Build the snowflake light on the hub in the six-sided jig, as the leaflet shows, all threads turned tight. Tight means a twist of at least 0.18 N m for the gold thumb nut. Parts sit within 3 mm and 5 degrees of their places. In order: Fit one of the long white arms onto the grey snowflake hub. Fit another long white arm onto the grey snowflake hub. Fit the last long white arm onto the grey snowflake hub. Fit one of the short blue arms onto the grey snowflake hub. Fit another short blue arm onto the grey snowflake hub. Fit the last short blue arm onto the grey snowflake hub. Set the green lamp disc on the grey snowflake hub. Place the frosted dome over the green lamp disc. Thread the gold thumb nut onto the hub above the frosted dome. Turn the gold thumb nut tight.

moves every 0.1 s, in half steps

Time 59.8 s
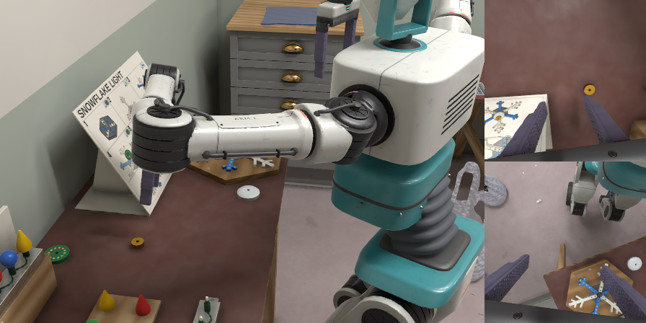C531 R559619563500600500437500422128e631543582 L446660474481598496498495400066e472587406

L416504408499478509500
L400504426500478507500
L387504447502478508500
L378506460502480508500e492496516
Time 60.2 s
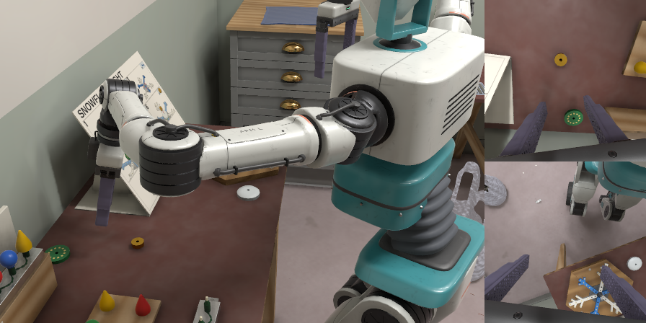C531 R559619563500600500437500422128e631543582 L423661459476597493515497401066e476591397

L377512466502482508500
L389526474502484508500
L415550481503488507500
L445558489503492507500
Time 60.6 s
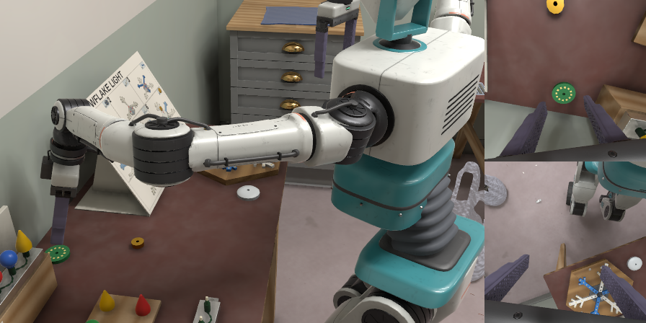C531 R559618563500600500437500422128e631543582 L402669452474596492526499404066e472592405

L475550498501494506500
L493534503
L501516503
hold
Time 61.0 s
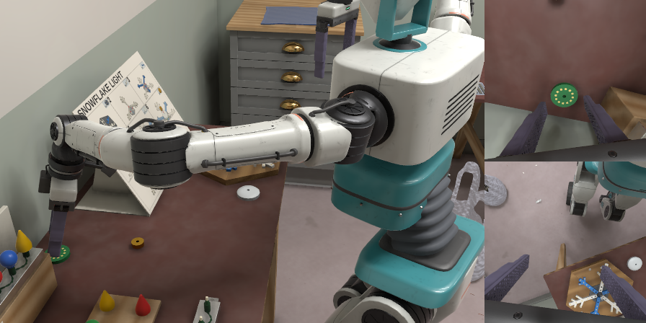C531 R559618563500600500437500422128e631543582 L400675453472596492528500404066e471594407

hold
hold
L499514502
L500528500
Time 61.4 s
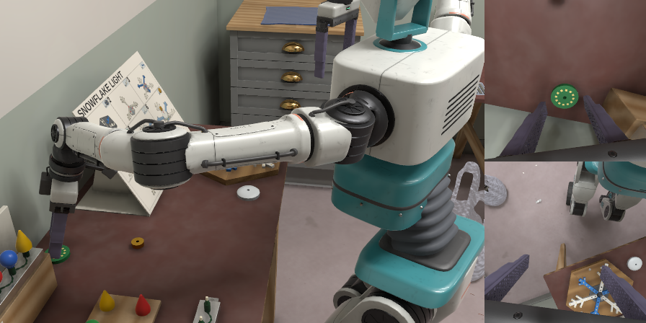C531 R559618563500600500437500422128e631543582 L400677453472596492528500404066e471595407

L502532501
L502526501
L500516500
L499506502500500500460
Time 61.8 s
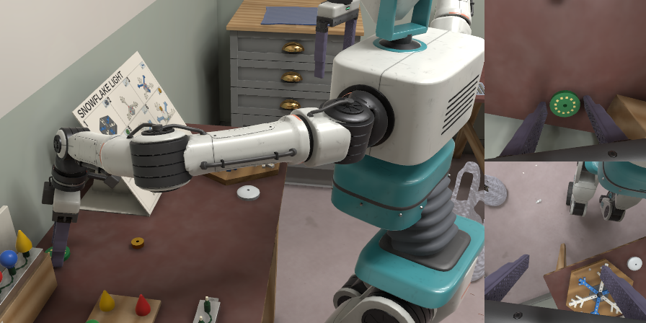C531 R559619563500600500437500422128e631543582 L400682453472596492528500404066e470596408

L500500500500500500460
L500500500500500500460
L500500500500500500460
L502496501500500500490
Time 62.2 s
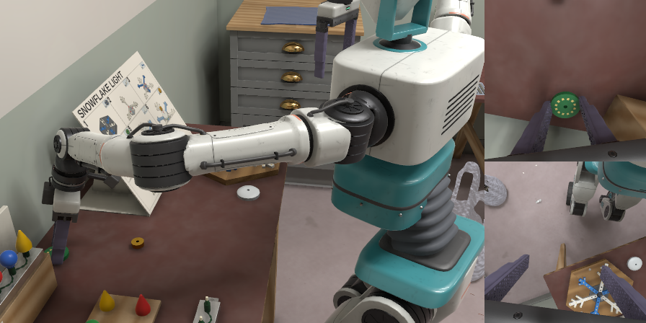C531 R559619563500600500437500422128e631543582 L400682453472596491528500404049e470597408

L509478501500500500490
L524462503500500500490
L557460511
L591468518
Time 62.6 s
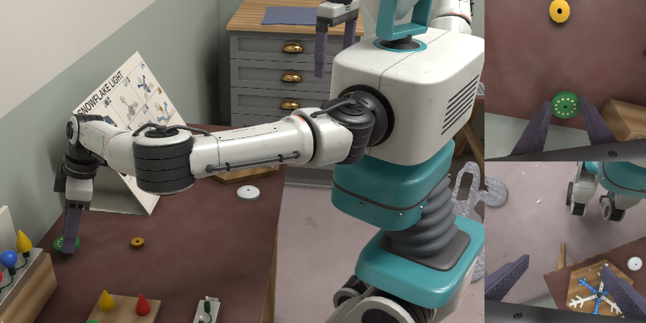C531 R559619563500600500437500422128e631543582 L409675455471595492528500404049e472595403

L613478520e523490457
L622486524e518492469
L622488533
L616490546
